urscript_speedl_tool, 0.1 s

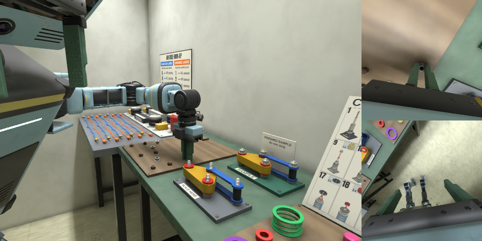R -139 7 226, 0 100 0, -10 0 -100, 110. L 22 300 741, 0 100 0, 65 0 -76, 16. Base. Camera 317, 0 22 98, 100 1 0

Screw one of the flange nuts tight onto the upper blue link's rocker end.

speedl(in_tool([0.000, 0.000, 0.000, 0.00, 0.00, 0.00]), a=5) # right
rq_move(0) # right
speedl(in_tool([-0.003, 0.004, -0.075, 0.00, 0.00, 0.00]), a=5) # left
rq_move(255) # left
set_base([0.000, 0.000, 0.00])
